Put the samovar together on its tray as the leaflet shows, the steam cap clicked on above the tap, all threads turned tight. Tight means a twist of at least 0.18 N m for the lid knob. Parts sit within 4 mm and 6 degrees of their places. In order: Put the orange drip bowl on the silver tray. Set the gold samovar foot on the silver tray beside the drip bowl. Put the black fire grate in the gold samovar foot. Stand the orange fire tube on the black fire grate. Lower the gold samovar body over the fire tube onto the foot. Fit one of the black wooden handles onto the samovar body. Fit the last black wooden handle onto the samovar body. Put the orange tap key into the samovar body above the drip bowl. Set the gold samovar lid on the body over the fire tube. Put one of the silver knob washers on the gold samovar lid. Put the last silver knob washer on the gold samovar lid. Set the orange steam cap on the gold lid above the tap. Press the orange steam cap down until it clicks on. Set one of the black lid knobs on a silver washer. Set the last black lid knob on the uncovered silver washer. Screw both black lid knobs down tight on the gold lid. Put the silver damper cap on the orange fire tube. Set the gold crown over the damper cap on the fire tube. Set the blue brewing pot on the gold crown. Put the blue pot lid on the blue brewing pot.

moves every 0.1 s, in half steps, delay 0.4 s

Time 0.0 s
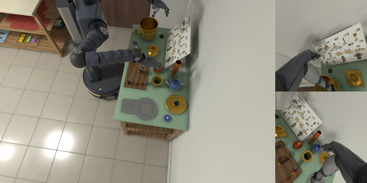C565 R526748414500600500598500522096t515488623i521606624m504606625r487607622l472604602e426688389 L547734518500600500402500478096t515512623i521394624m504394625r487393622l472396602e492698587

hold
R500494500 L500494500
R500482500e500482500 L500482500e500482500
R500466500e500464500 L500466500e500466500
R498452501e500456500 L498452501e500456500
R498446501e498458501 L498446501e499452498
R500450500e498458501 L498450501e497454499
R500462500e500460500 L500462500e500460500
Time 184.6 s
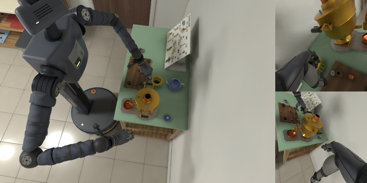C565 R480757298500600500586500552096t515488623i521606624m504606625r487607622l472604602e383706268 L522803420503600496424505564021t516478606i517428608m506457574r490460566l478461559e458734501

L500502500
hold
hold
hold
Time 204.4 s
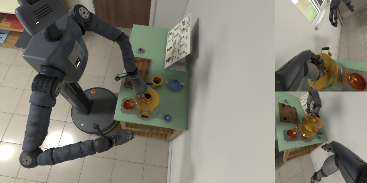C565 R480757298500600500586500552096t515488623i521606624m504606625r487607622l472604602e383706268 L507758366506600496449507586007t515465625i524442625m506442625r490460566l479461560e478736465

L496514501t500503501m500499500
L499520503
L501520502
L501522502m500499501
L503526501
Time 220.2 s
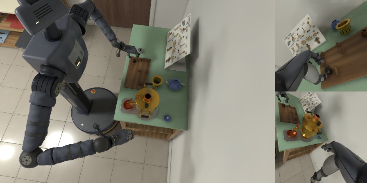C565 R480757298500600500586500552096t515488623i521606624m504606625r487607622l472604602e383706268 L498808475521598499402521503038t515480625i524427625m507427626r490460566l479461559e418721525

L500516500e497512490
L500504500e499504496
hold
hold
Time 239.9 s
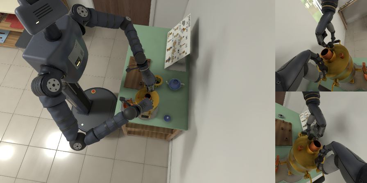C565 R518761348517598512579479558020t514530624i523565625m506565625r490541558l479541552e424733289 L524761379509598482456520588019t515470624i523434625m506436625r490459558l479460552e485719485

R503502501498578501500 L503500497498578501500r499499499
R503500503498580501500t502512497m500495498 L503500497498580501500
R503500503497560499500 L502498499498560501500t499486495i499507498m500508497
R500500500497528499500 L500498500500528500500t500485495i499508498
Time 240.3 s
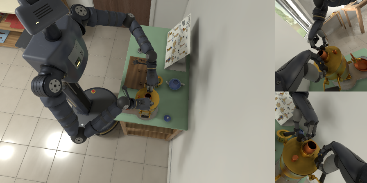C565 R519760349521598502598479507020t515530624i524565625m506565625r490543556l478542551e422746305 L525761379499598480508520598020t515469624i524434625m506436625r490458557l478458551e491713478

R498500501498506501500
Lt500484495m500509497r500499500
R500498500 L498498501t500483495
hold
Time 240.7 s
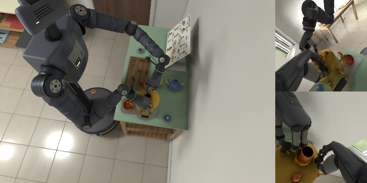C565 R519761349520598492589479461020t514529624i524564625m506565625r490543556l478542551e426752320 L525761379488598482552522582020t515470624i524434625m506436625r490458556l478458551e495712464

hold
R499498498 L498498501
Lt500485495
hold
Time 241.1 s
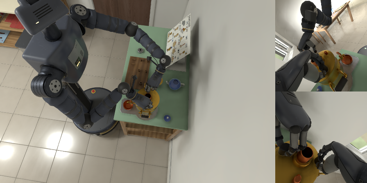C565 R519761349519598492589479460020t515529624i524565625m506565625r490543556l478542551e427752320 L525761379489598482553521582019t515469624i524434625m506436625r490457556l478458551e495712464

R500498500 Lt500486496m500508497
Li499507498
Rt502509498i499496499m500496499 Lt500491497i499505499m500506498
R498500501500496500500t500503500i500499500m500499500 L498498501500496500500t500497499i500501499m500502499
R500500500500492500500t500499500i500501500m500501500 L496498501500492500500t500501500i500499500m500499500
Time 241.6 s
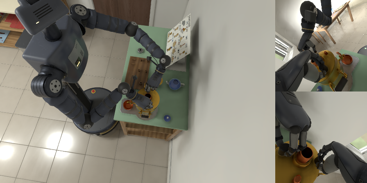C565 R519760348519598492589479460020t515529624i524565625m506565625r490543556l478542551e427752320 L525761379489598482553521582020t515469624i524434625m506436625r490457556l478458551e495712464

R499500498500490500500t500498500i500502500m500502500 L496500501500490500500t500502500i500497500m500497500
R497498499500480500500t500497500i500503500m500503500 L496498501500480500500t500502500i500497500m500497500
R497500497500450500500m500503500 L496500501500450500500e485502564
R497500497500424500500 L497500503502424499500i500501500
R496498495502422499500r500499501l500499501 L494500502500422500500i500502500
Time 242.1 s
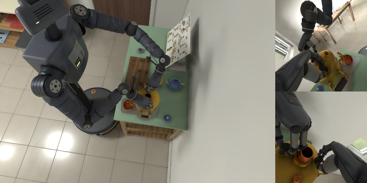C565 R519761349519598492591479464023t515528625i524566625m507566625r490543556l478542551e426751319 L524761379489598482550521584023t515471624i524433625m506435626r490457556l478458551e494713466

R499498496502430499500r500499502l500500503 L494498500498432501500
R501500496502434499500i499500500r500497504l500500503 L494500500498438501500i500502500e478512537
R501500497501436502500l500500503 L496500499498438501500
R501500497501438502500r500498503 L497500499500436500500e475540506
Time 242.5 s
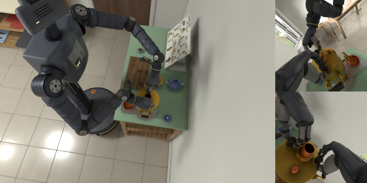C565 R519761348521598500598479503028t515525625i524568626m507569625r490543556l478542551e422745302 L524761379498598481512519597026t515473624i524431625m506432626r490457556l478458551e491712481

R501500497502434499500r500500502 L497498499500434500500
R503500495502426499500l501499501e539462483 L497500497500426500500
R504498494501418502500r500501501 L501500497501418497500
R506498498503412501500 L501500497501410497500
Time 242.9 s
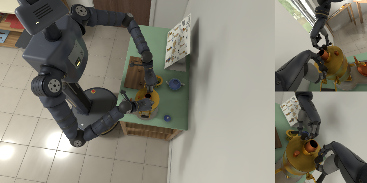C565 R519761348518598509585480548029t515525625i524569626m507569625r490540560l478541554e424734289 L523761379507598481467520592026t515473624i524433625m506432626r490457556l478458551e486716486

R506498498502408499500 L501500497500406500500
R504500501502404499500 L501500496500404500500e484548387
R507498502500408500500 L501500496502408499500e496524384
R504498501500440500500 L499500496504440499500
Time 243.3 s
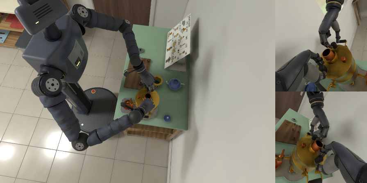C565 R519761347511598516553480582029t515525625i524569626m507569626r490540561l478540556e432728288 L523761379515598486428520566026t515473624i524433625m506431626r490457556l478458551e481727481

L499500498504476499500
hold
hold
hold
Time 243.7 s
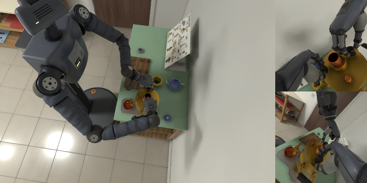C565 R520760348497598521483479596028t515525625i524569626m507569625r490541562l479540556e454720300 L523760378521598499402521500026t515473624i524433625m506432626r490457556l478458551e477738456

R502500499500500500500 Lt500501500m500499500
L502502499
hold
R498500501
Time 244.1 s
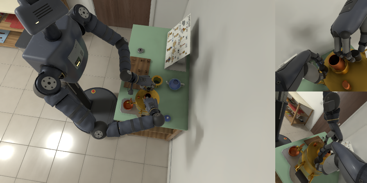C565 R520760348496598521479479596028t515525625i524569626m507569625r490541562l479540556e454720301 L523760378521598501402521495026t515473624i524433625m506432626r490457556l478458551e477738455

L500500500r500501501l500501501
Li500499500r500500503
Lt500501500r500502506l501502505
Rt500505500i500494500m500495500r500499504l500499504 Lt500496500i500504500m500506499r500502509l501502508
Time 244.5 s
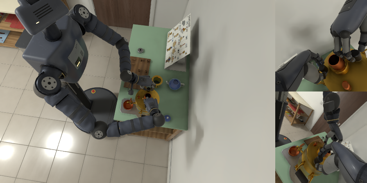C565 R520760347496598521479479595029t515525625i524569626m507569625r490541562l479540556e454720301 L523761378521598501402521495027t515474624i524433625m506431626r490457556l478458551e477738455

R501500502 L499500503i500504500
Rt500502500i500497500m500499500
R500500500500502500500t500505499i500498499m500498499l501500500 L499500503500502500500t501495499i499501499m500501499r500500501
R498500501500506500500t501511497i499496498m499496498r500501498l501500497 L499500503500506500500t502485496i498507498m499506498r500500497l500499498
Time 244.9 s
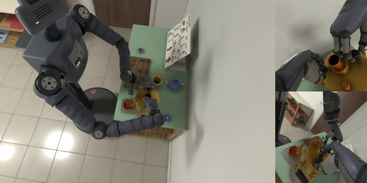C565 R520760347496598521479479595028t515525625i524569626m507569625r490541562l479540556e454720301 L523761378521598501402521495028t514474624i524432625m506431626r490458560l478460554e477738455

R498500501500510500500t501514495i499494497m499494497r500500497 L499500503500510500500t502476491i498511496m499510495l501500497e507494516
R498500501500526500500t502514495i499493498m500493497 L501500502500524500500t502476491i498512496e509488535
R496498501500552500500t502515495i499492498m500492497r500500497l500500498 L501498504500552500500i498514496m500511496r500500497l501499498
R494496500500574500500t503520493i498490497m500491496r500500497l501500498 L499498504500574500500t501477492l501499498
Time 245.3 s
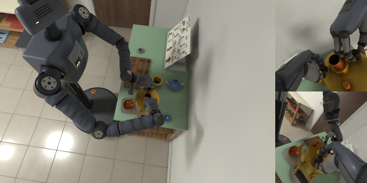C565 R520760348496598521480479596023t515528625i524566626m507567626r490540566l479539559e454720300 L523761378521598501402521496022t515472624i524434625m506435625r490460566l479461559e477738456

R494496500500580500500t503522493i498489497m499490496l501501498 L499496504500582500500r500500497l500500498
R494498500500582500500i498488497m500489496r500500497l500501498 L499498504499582503500t501479493i499513496r500500497l500500498e518446589
R496498501500582500500m500489496l500500498 L501500504499582503500t500481494i499512497m500509497l500500498
R497498503500578500500e444518483 L503498503498580501500t500483495i499511497m500508497r500499497l500499498
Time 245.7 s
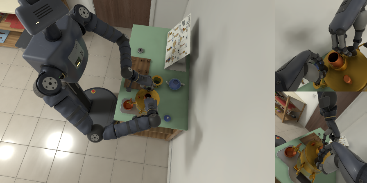C565 R520761348501598520508479598020t515530624i524565625m506566625r490540562l479539556e443725293 L523761379521598496405521524019t516469623i523434625m506436624r490460562l479460556e479734469

R497498503501572497500t503518494i498489497m500490497r500501498l500501498 L503498503498574501500t500484495i498510497l500499498
R497498503501568497500t503517495i498491497m500492497 L505498503498568501500t500486495i498509497m500507497r500499498
R499498503500564500500t502515495 L505500503498562501500t500487496i498508498m500506498r500499498l500499499
R501498502500562500500t502514496i498492497m499493497r499501499l500501499 L507500502500560500500l500499499
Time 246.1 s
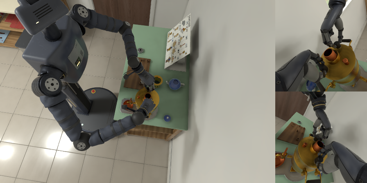C565 R519760348511598516557480580019t515531624i524565625m506566625r490540559l479540554e431728287 L523761379514598486430520569019t516470624i524435625m506436625r490460559l479460554e483725481

R501498502500564500500t502513496 L507500502500562500500t500485496r500499499
R501498502500568500500i499492498r499501499 L506500500500568500500i499509497m500507497r500499499
R503500501497572499500t502514496r500502499 L506500500498574501500
R503500501497578499500t501515495 L506500498498578501500t499486496
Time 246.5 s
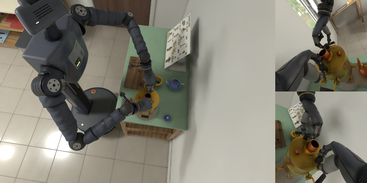C565 R519760348519598508591480537020t515530624i524565625m507565625r491541557l479541552e423737292 L524761379505598480478520595020t515470624i524435625m506436625r490458557l478459552e490710485

R503500501497576499500 L503500497498574501500
R502498499498548501500 L501498497500548500500
L500498500500518500500
R499498498499502498500
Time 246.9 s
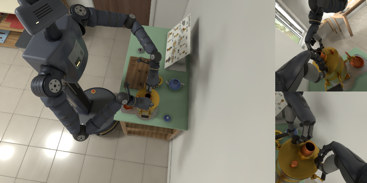C565 R519760349520598499598480495020t516530624i524565625m506565625r490542556l478542551e424745304 L524761379496598480521520596020t515470624i524435625m506436625r490457556l478458551e493711477

R499498498499500498500
hold
R500500500
R500500500i498491497 Lt502485495
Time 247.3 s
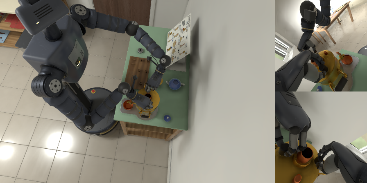C565 R519760349519598492589480460020t515530624i524565625m506565625r490543556l478542551e428750317 L525761379488598482553521582020t514470624i524435625m506435625r490457556l478458551e496711464

Rt501510497i499494498m500496498 Lt501490497i499506498m500505498
R501500497500496500500t500502500i500499500m500499500 L500500500500498500500t500498500i500501500m500501500
R501500497500492500500t500499500i500501500m500501500 L498500501500494500500t500501500i500499500m500499500
R499500498500490500500t500498500i500503500m500503500 L498500501500490500500t500502500i500498500m500498500
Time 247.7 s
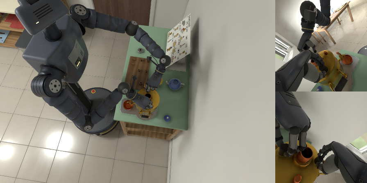C565 R519760349519598492589479460020t515530624i524565625m506565625r490543556l478542551e428750317 L525761379488598482553521582020t514470624i524435625m506435625r490457556l478458551e496711464

R499500498500478500500t500498500i500503500m500503500 L498502501500476500500t500502500i500497500m500498500
R499502498500446500500 L496502501502446499500t500502500i500498500
R497500497500422500500m500501500 L495502504502424499500i500499500m500499500e479494589
R497498497500424500500m500499500 L494498502499426498500i500501500
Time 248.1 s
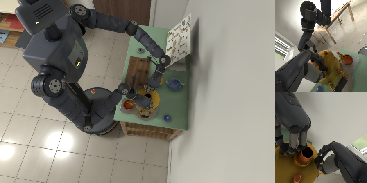C565 R519760348519598493591479463023t515528624i524566625m506566625r490543556l478542551e427750316 L525761379489598482551521584023t514471624i524433625m506434625r490457556l478458551e495711466

R499498496502434499500t500499500m501500500r500498502l500499502 L496498499498436501500
R501500497502440499500r500499504l501498503 L496498499498440501500e487496536
R501500497502440499500i499500500m500501500l501498503 L496500499498442501500e480520523
R501500497500440500500r500500503l501498502 L496500499498442501500
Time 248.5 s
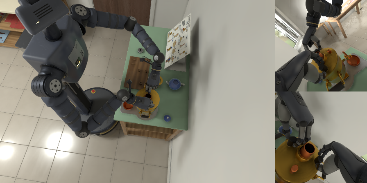C565 R519761348520598499598480497027t515526624i525568625m506568625r490543556l478542551e424746304 L525761379496598481519520596027t514473624i525431625m506432625r490457556l478458551e492711477

R501498497501440502500r500500503l500499502 L497500499500440500500
R501500497501434502500r500500503l500499503 L497500499502434499500
R503500497503426501500t500499500r500500503l500500502 L499500498500424500500
R505500496503418501500l500500502 L501500497499414498500m500501499
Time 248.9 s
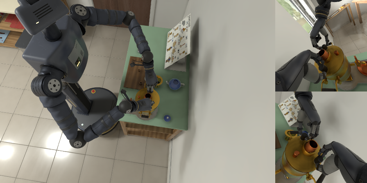C565 R519761348518598509586480546028t515526624i524569625m506568625r490542560l479540554e425732288 L524761379506598480469521593027t514473624i524432625m506431625r490457556l478458551e488713486

R506498498502410499500r500500502 L501500496501408497500
R504498501502404499500r500499501l500500502 L501500496502406499500e485554396
R505498503502404499500r500499501 L501500496500406500500t500501500r500501502l500501501
R505498503500426500500r500499501 L501500496502426499500t501501500r500500503l500502504
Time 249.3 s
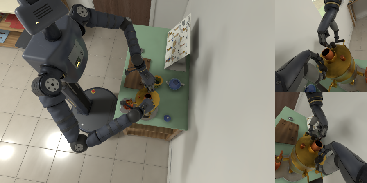C565 R519761347512598516559480579028t515526624i524569625m506569625r490542563l479539557e431726285 L523761379514598485433520571027t514473624i525432625m506431626r490457556l478458551e484723483

R503498501500464500500 L497502499503462501500i499500500m500499501r500501503l500501503
Rm501500501 L498500501t501501500i499499500
L496500501502500499500r500500502l501500502
Lr500500502
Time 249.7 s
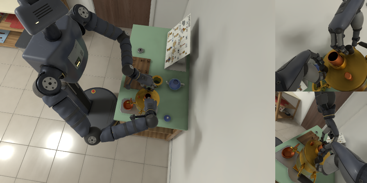C565 R520760348498598521488479597029t515525624i524569625m506569625r490541565l478539559e453719299 L524761378521598497402521506027t513474624i524432625m506432625r490458557l478459551e479736458

Ll500500502
L502500499r500500502l500500502
R500502500
R498502501 L500498500r500500502l500500502
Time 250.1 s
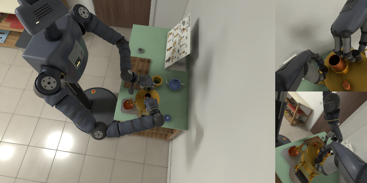C565 R520760348496598521480479596029t515525624i524569625m507568626r490540565l478539559e454719300 L523761378521598500402521496029t514475624i524431625m506431626r490458560l478460555e478737456

R498502501 L500498500r500500502
hold
Lr499500502l501500501
hold
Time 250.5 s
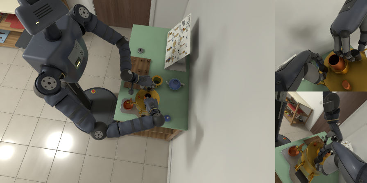C565 R520760348496598521480479596029t515525624i524569625m507568626r490540565l478539559e454719300 L524761378521598501402521497029t514475624i524431625m506431626r490458562l478460557e478737456

R501500502t500504500i500496500m500495500r500500501l501500501 Lt501497500i500504500m500505499r500501502l501501501
Ri500495500 Lt501496500
Rt500504500i500495500 Li500504500m500505500
R500500500500502500500t500501500i500499500m500498499 L501500502500502500500t500501500i500501500m500500501
R500500500500504500500t501509497i499496498m499495497r500500498l500501498 L500500500500504500500t501490498i499505499m500504499r500500499l500500499
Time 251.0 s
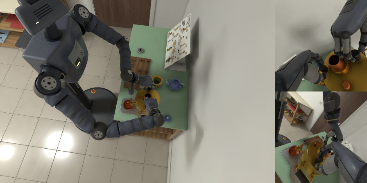C565 R520761348496598521480479596027t515525624i524568625m507568626r490540565l478539559e454719300 L524761378521598501402521497028t515475624i524432625m506432625r490459565l479460559e478737456

R499500498500508500500t502517495i499492497m499491496r500500497l500500497 L500500500500508500500t502479494i499510497m499509496r500500497l500500497
R499500498500516500500t502518494l501500497 L500500500500516500500t503472490i498513496m499512494e507492523
R496498499500542500500t502519494i499490497m500490496r500500497l501500497 L501498502500542500500t502476491r500500497l501499497
R494498500500568500500t502520494r500500497 L501498504500566500500t502477492i498513496m500511496r500500497l501499498
